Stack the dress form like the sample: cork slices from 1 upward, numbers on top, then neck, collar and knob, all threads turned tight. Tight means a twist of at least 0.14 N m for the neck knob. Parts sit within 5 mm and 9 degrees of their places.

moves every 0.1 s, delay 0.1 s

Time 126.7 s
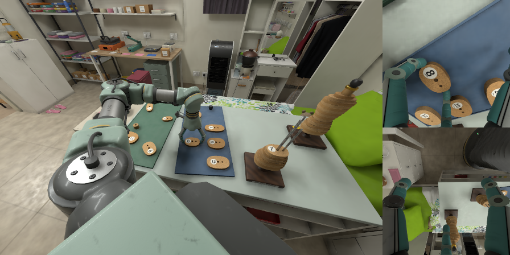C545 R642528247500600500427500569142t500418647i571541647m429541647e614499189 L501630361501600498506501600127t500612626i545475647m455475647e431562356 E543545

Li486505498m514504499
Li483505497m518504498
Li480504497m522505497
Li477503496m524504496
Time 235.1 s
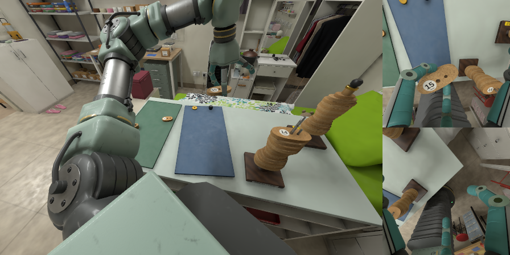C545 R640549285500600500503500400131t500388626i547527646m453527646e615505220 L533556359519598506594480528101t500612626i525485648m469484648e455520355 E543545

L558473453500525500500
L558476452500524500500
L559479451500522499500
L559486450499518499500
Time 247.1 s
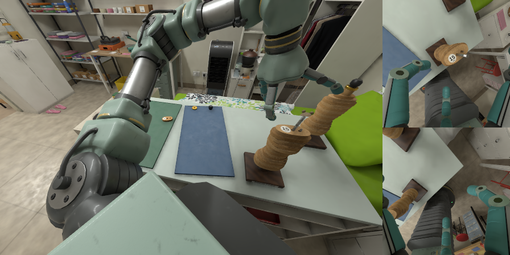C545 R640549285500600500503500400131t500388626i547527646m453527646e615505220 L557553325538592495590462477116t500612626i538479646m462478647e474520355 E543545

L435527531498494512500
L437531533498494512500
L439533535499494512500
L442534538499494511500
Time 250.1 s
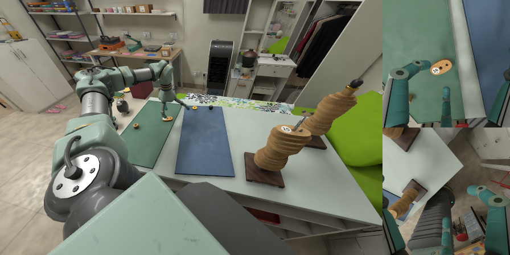C545 R640549285500600500503500400131t500388626i547527646m453527646e615505220 L467618401498600499600502509116t500612626i538479646m462478647e419551350 E543545

hold
hold
L499508499501499500500
L499517498
L499525498
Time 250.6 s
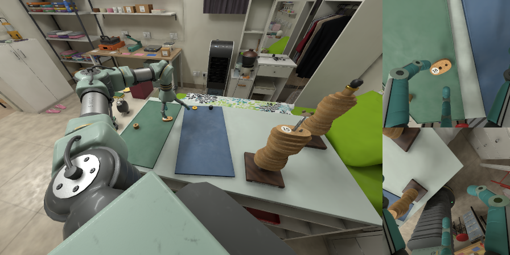C545 R640549285500600500503500400131t500388626i547527646m453527646e615505220 L468619401498600500600502509116t500612626i538479646m462478647e419551350 E543545

L499525498
L500520499
L500513499
hold
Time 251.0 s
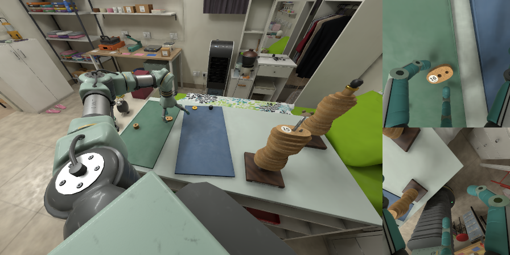C545 R640549285500600500503500400131t500388626i547527646m453527646e615505220 L467628400498600500599502510116t500612626i538479646m462478647e420554351 E543545

L500501498
hold
hold
hold
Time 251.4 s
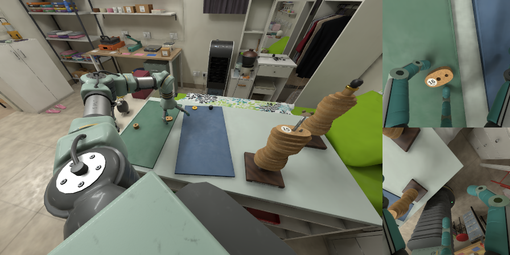C545 R640549285500600500503500400131t500388626i547527646m453527646e615505220 L467630400498600500599502510116t500612626i538479646m462478647e420555351 E543545

Li488507501m513507501
hold
Li487507500m513507500
Li489506499m514508499
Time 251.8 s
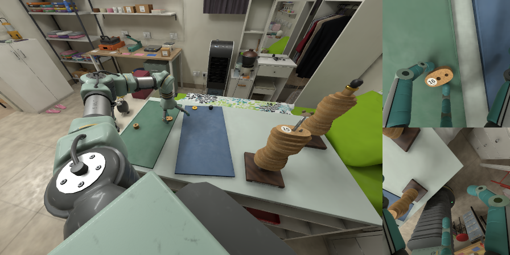C545 R640549285500600500503500400131t500388626i547527646m453527646e615505220 L467630400498600500599502510102t500612626i529484647m471483648e420554351 E543545

Lm514508497
Li492504499m515508497
Li487504498m517508495
Li482505495m519506493
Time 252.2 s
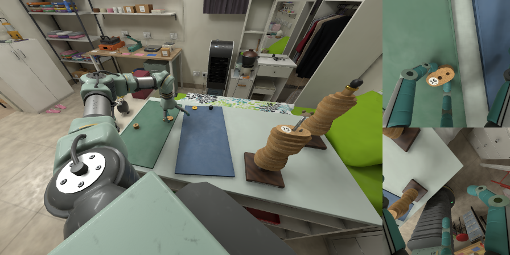C545 R640549285500600500503500400131t500388626i547527646m453527646e615505220 L467630400498600500599502510094t500612626i526488648m478490648e420555351 E543545

Li479504494m520503492
Li476504491m520497492
Li476502491m519493493
Li475501491m517492493
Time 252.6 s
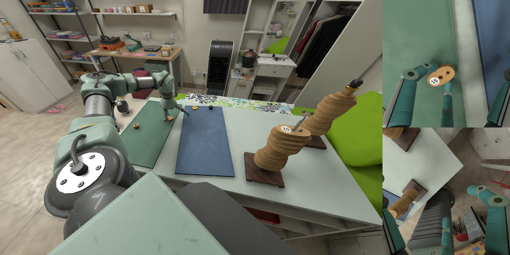C545 R640549285500600500503500400131t500388626i547527646m453527646e615505220 L467630401498600500599502510093t500612626i525487648m478492647e420554351 E543545

hold
L500498498
L500493498
L501484497
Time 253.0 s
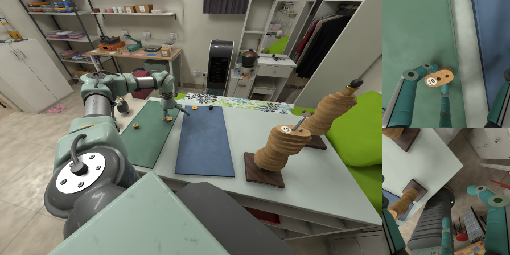C545 R640549285500600500503500400131t500388626i547527646m453527646e615505220 L467630400498600500599502510096t500612626i523487648m476482648e420554351 E543545

L505469496
L511456491
L523445483500501501500
L535442474500502501500e511478504
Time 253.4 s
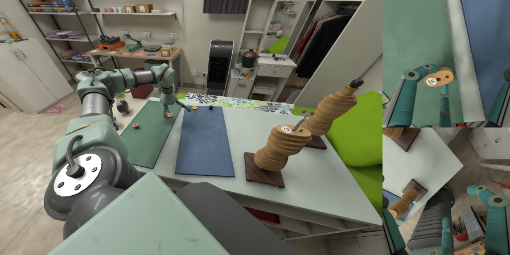C545 R640549285500600500503500400131t500388626i547527646m453527646e615505220 L470619399499600500599501510096t500612626i522487648m475481648e419552350 E543545

L547444466500504500500
L553449462500504500500
L556454459500505500500
L558457458500505500500
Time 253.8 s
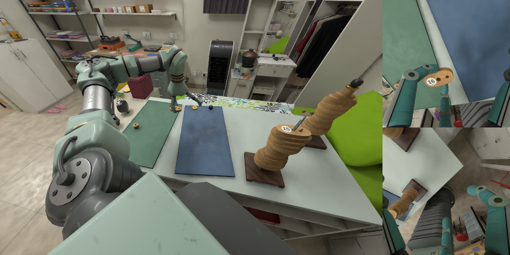C545 R640548285500600500503500400131t500388626i547527646m453527646e615505220 L486600387498600501600502506096t500612626i522487648m475481648e424544352 E543545

L558459458500506500500
L559459457499506500500
L559459457499505500500
L559459457499505500500
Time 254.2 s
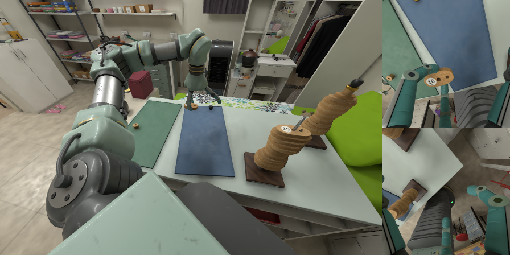C545 R640548285500600500503500400131t500388626i547527646m453527646e615505220 L507586373498600501600502498096t500612626i522487648m475481648e437536356 E543545

L558459457500505500500
L558458457500506500500
L558458457500506500500
L558459457500505500500
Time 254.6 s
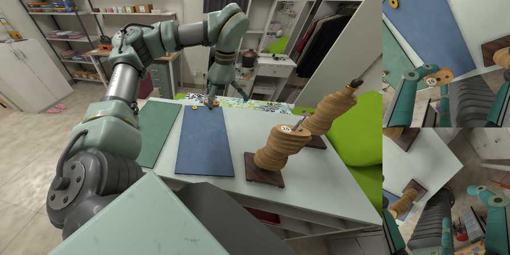C545 R640548285500600500503500400131t500388626i547527646m453527646e615505220 L528571358498600501600502492096t500612626i522487648m475481648e457526357 E543545

L559460456500505499500
L559461456500505499500
L559463455500506499500
L559466455500506500500
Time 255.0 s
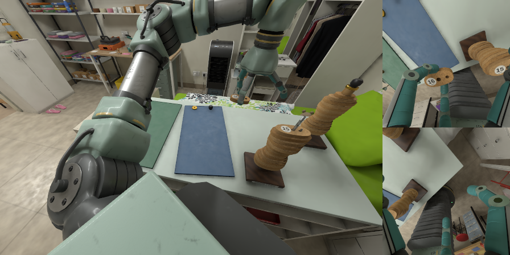C545 R640548285500600500503500400131t500388626i547527646m453527646e614505220 L549557343498600501599502485096t500612626i522487648m475481648e479515351 E543545

L560471454500505500500
L559475454500504500500
L554485457500503499500
L546494463500502499500
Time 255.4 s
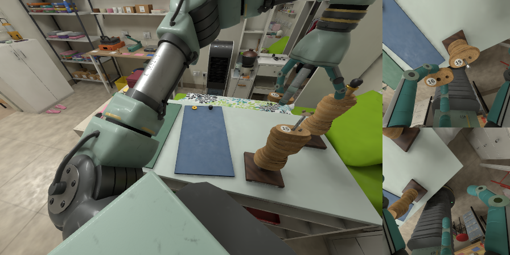C545 R640548285500600500503500400131t500388626i547527646m453527646e614505220 L570547326497600501598503479096t500612626i522487648m475481648e501506338 E543545

L532502474
L520505484
L508503493
L502501497
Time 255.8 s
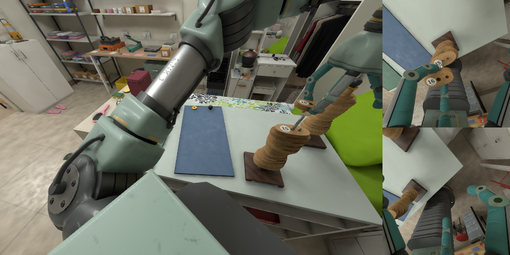C545 R640549285499600500503500400131t500388626i547527646m453527646e614505221 L582548317498600501598503478096t500612626i522487648m475481648e515506328 E543545

hold
hold
hold
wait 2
L497500500
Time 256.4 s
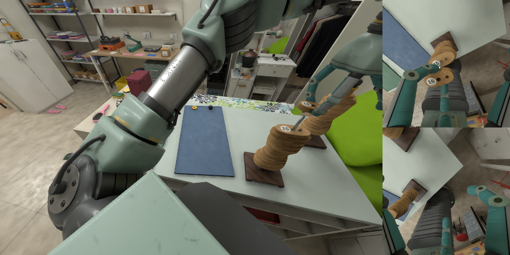C545 R640549285500600500503500400131t500388626i547527646m453527646e614505220 L583548317498600501598502478096t500612626i522487648m475481648e516506327 E543545

L495500501
hold
hold
hold
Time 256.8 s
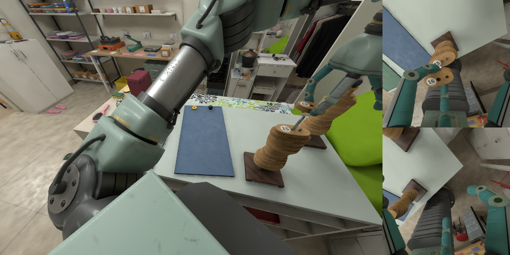C545 R640549285500600500503500400131t500388626i547527646m453527646e614505220 L582548317498600501598502478096t500612626i522487648m475481648e515506328 E543545

hold
L499501501500495499500
L499502502500491499500
L499503503499487498500
L499503502499488498500
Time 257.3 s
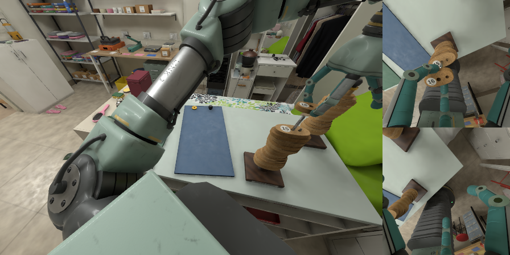C545 R640549285500600500503500400131t500388626i547527646m453527646e614505220 L582549318499600501599501485096t500612626i522487648m475481648e515507328 E543545

L499506501500491498500
L498508500
L498510500
L498509500
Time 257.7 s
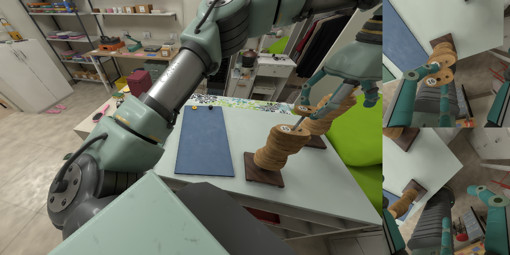C545 R640549285500600500503500400131t500388626i547527646m453527646e614505220 L582552318500600501600500495096t500612626i522487648m475481648e515509330 E543545

L498508500
L498506500
hold
L498501499
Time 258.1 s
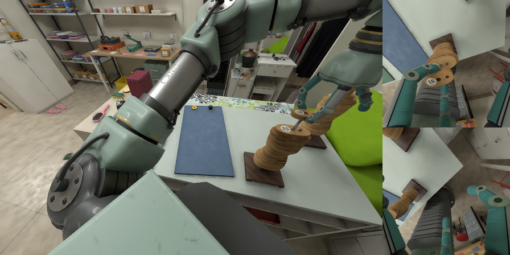C545 R640549285500600500503500400131t500388626i547527646m453527646e614505220 L582555318500600501600500495096t500612626i522487648m475481648e514511332 E543545

hold
hold
hold
L498507500e504510504
L498514500
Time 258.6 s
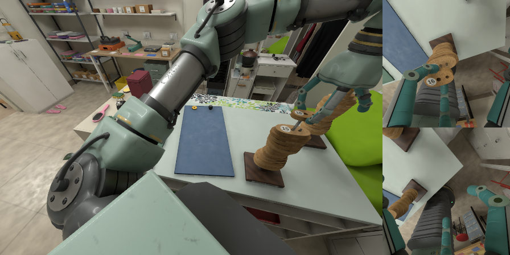C545 R640549285500600500503500400131t500388626i547527646m453527646e614505220 L582555318501600501600499495096t500612626i522488648m475481648e514511332 E543545

L498521500
L499522500500499500500
L499522500
L498519500
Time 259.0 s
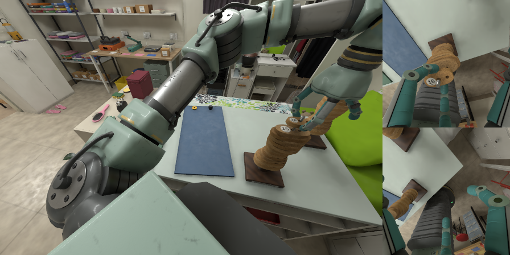C545 R640549285500600500503500400131t500388626i547527646m453527646e614505220 L582563318500600501600500495096t500612626i522488648m475481648e515517335 E543545

L498512500
hold
hold
hold
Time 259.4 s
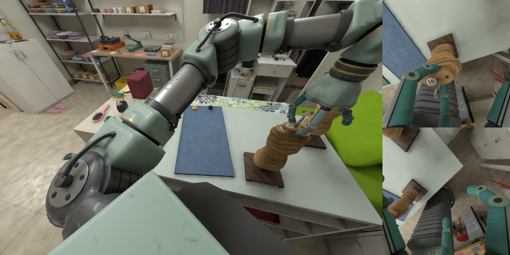C545 R640549285500600500503500400131t500388626i547527646m453527646e614505220 L582567318500600501600500495096t500612626i522488648m475480648e515520337 E543545

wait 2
Li513493500m490494500
Li512493499m486492499
hold
Li512494499m491497499
Li504498500m500503500
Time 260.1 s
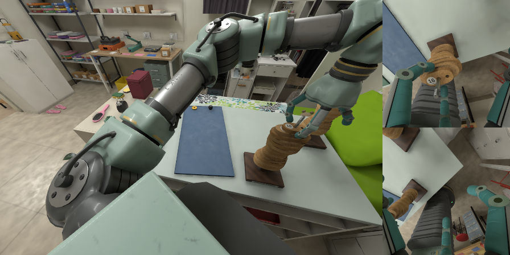C545 R640549285500600500503500400131t500388626i547527646m453527646e614505220 L582567318500600501600500495112t500612626i531482647m465474647e515520337 E543545

Li501499500m503506500
Li498501500
Lm503504500
hold
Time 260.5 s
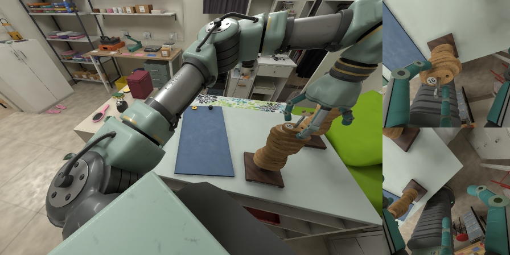C545 R640549285500600500503500400131t500388626i547527646m453527646e614505220 L582567318500600501600500495113t500612626i535480647m464478647e515520337 E543545

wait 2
Lt500498501i501499500m498499500
Lt500492507i510494502m489494502
Lt500482515i522487503m477487503
Lt500475517i532482500m472484500
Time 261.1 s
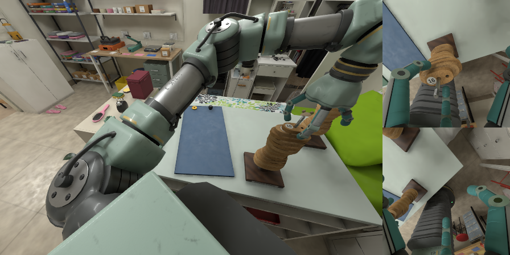C545 R640549285500600500503500400131t500388626i547527646m453527646e614505220 L582567318500600501600500495116t500607630i539477648m461477648e515520337 E543545

Lt500478513i524486498m473485497
Lt500486507i517490497
hold
hold
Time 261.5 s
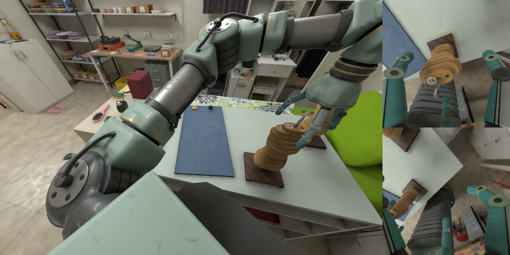C545 R640549285500600500503500400131t500388626i547527646m453527646e614505220 L582567318500600501600500495142t500583646i569460647m431460647e515520337 E543545

hold
L501493499t500488500i493504500m508504500
L504486499t500487500i489506500m511506500
L506471499t500489500m510506500
L502459501t500493500i492505499m509506500
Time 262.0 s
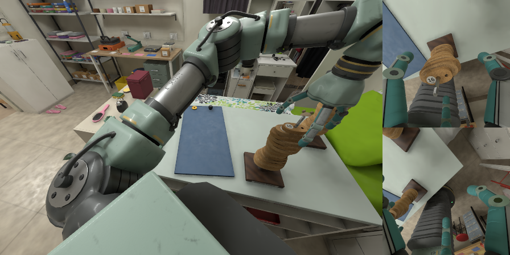C545 R640549285500600500503500400131t500388626i547527646m453527646e614505220 L583565318500600500600500495131t500572647i565463648m437463647e516519335 E543545

L482451504500501499500t500495500i492505499m510506500
L458454508500502498500t500495500i491505500m510506500
L436468513500504497500t500495500i490506500m510505500
L424485517500506496500t500493500i490506500m510506500e433500540
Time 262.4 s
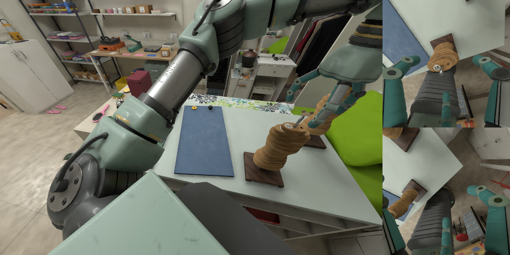C545 R640549285499600500503500400131t500388626i547527646m453527646e614505221 L579551319501600501600499495108t500564647i554469647m448470647e511509333 E543545

L420501520500508496500t500492500i490506500m510506500
L420512521500509495500t500492500i490506500m510506498
L423519521500510496500t500492500i490506496m510506493
L424523521500510496500t500492500i490506492m510506489
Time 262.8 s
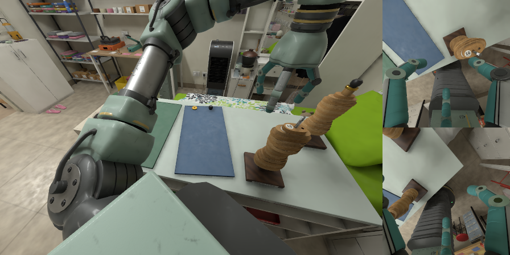C545 R640549285500600500503500400131t500388626i547527646m453527646e615505220 L553548326507600501599493486085t500556647i543475647m460477646e486511347 E543545

L426526522500510497500t500492500i489506488m511506488
L426528523501509498500t500489494i491505489m504502494
L428530524501509498500t500488491i496502494m504502496
L429532525501509499500t500488488i497502497
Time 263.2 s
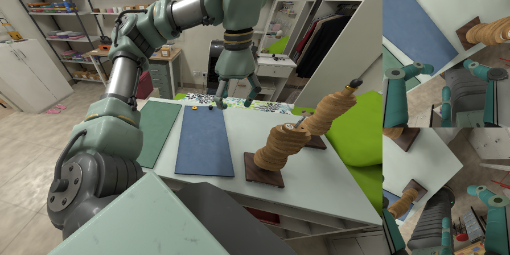C545 R640549285500600500503500400131t500388626i547527646m453527646e615505220 L527558334512599500596488474058t500545646i529483636m472484634e456521355 E543545

L431533526501510499500t500488493i497502498m503502497
L432534526501510500500t500487498i487507493m512507493
L433535527502510501500t500501501i500500499m500499500
L433535527502509502500t500502497i503498501m497498501
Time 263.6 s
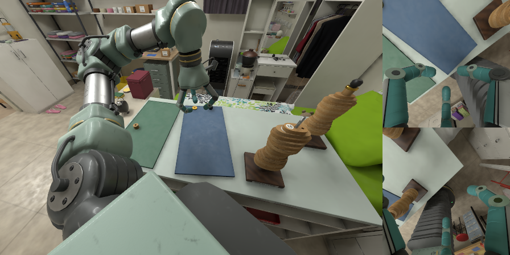C545 R640549285500600500503500400131t500388626i547527646m453527646e615505220 L502570344514599500592487462040t500529636i524486631m476486631e428534352 E543545

L434535528502509502500t500502497i503499502m498499502
L434535528501510502500t500500497i503498502m497499502
L435536529501510503500m498499501
L435536530501510504500i502499501m498499501
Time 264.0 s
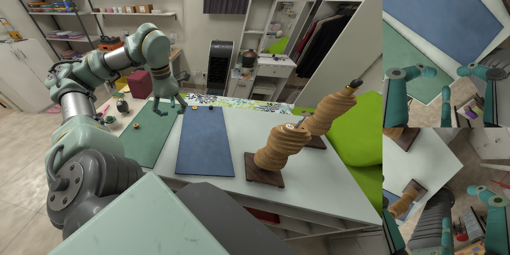C545 R640549285500600500503500400131t500388626i547527646m453527646e615505220 L478583355513599500587489452042t500530633i525486632m476486632e406547341 E543545

L436535530502510505500
L436535530502510505500
L436535530502510505500e480513475
L436536530501509506500e485511480
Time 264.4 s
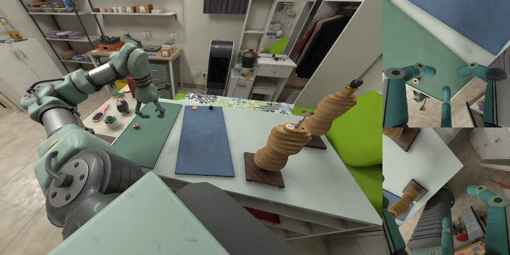C545 R640549285500600500503500400131t500388626i547527646m453527646e615505221 L455596366508600499581493442044t500531633i526485633m474485633e393556329 E543545

L436536530501508506500e488509483
L439536529501507505500e491505487
L447536525e495505492
L457534519501503502500
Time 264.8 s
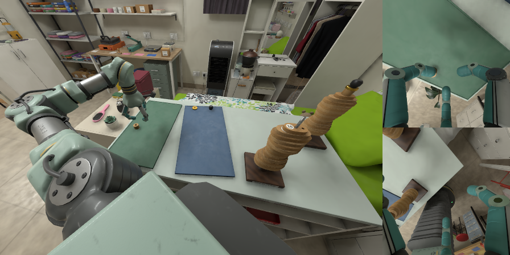C545 R641549285500600500503500400131t500388626i547527646m453527646e615505221 L432610377502600499575498434045t500531633i526485633m474485633e388559322 E543545

L472526512
L484519506
L494509502
L498503500
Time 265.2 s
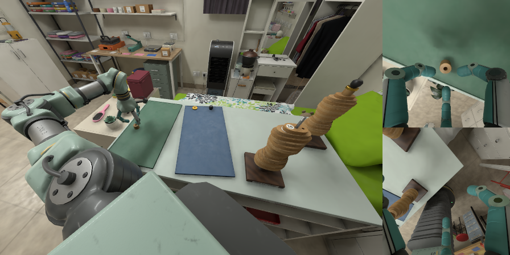C545 R641549285500600500503500400131t500388626i547527646m453527646e615505220 L420621383500600499573499432045t500531633i526485633m474485633e387561320 E543545

L500499499
hold
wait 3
L502497498
hold
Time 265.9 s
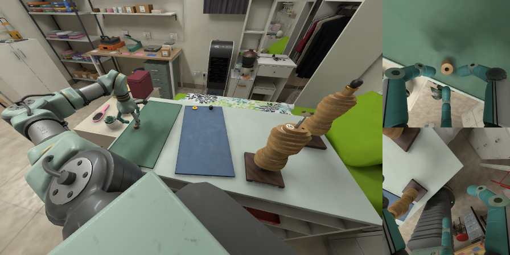C545 R641549285500600500503500400131t500388626i547527646m453527646e615505221 L419622383500600500573500432045t500531633i526485633m474485633e387561320 E543545

L502497498
L501498498
hold
hold
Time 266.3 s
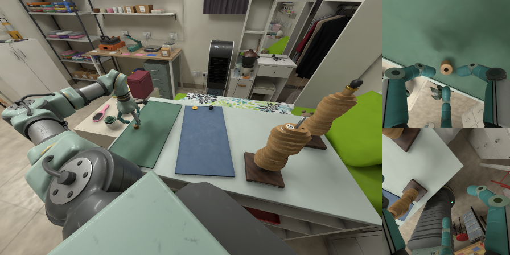C545 R641549285500600500503500400131t500388626i547527646m453527646e615505221 L420622383500600500573500432045t500531633i526485633m474485633e387561320 E543545

L500500499
L500507499
L500516499
L499522499
L499524499
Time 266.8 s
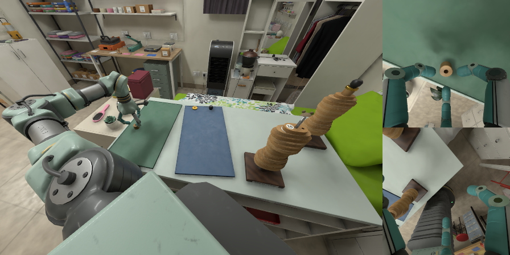C545 R641549285500600500503500400131t500388626i547527646m453527646e615505221 L420625383500600500573500432045t500531633i526485633m474485633e387561321 E543545

L500519499
L501512498
L500505498
hold
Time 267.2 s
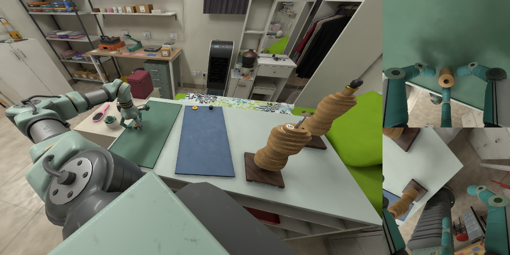C545 R641549285500600500503500400131t500388626i547527646m453527646e615505220 L420632383500600500573500432045t500531633i526485633m474485633e388561321 E543545

hold
L500498499
hold
L500498499500500501500t500498500i496502500m504502500
Lt500490500i490506500m511506500
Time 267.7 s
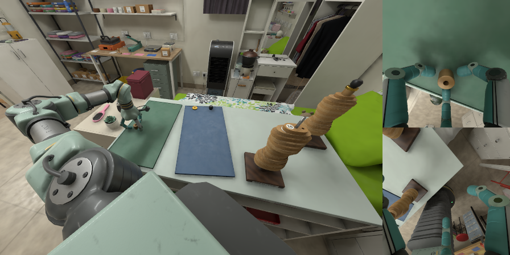C545 R641549285500600500503500400131t500388626i547527646m453527646e615505221 L420633383500600500573500432044t500531633i526485633m474485633e387561321 E543545

Li490506500
Lt500497499i497501499m503502499
Lt500492496i490506493m510506493
Lt500485490i481511484m518511484
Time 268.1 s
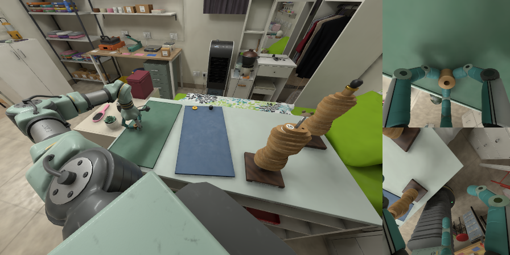C545 R641549285500600500503500400131t500388626i547527646m453527646e615505221 L420633383499600500573500432027t500523632i518489632m482490633e388561321 E543545

Lt500480487i476514479m524514479
Li477513480m523513480
Lt500482488
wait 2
L501492499e501503501
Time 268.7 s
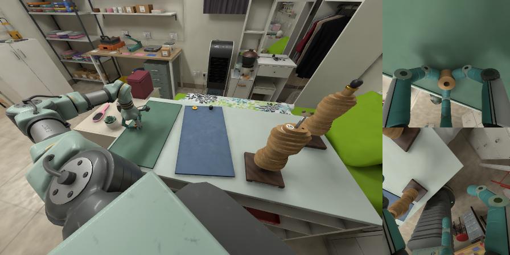C545 R641549285500600500503500400131t500388626i547527646m453527646e615505221 L420633383499600500573500432023t500520631i517490631m484490631e388561321 E543545

L502484498
L507470496
L514459493
L529450487
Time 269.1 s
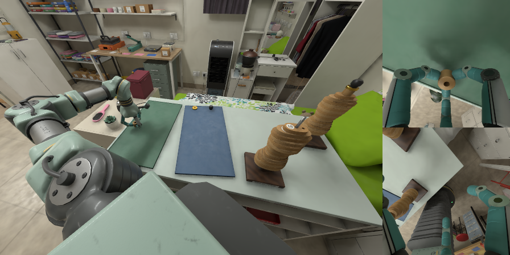C545 R641549285500600500503500400131t500388626i547527646m453527646e615505220 L421627382500600500573500432023t500520631i517490631m484490631e387562321 E543545

L543448482500502500500
L556451477500503500500e512493517
L562457474500505500500
L566462472500506500500
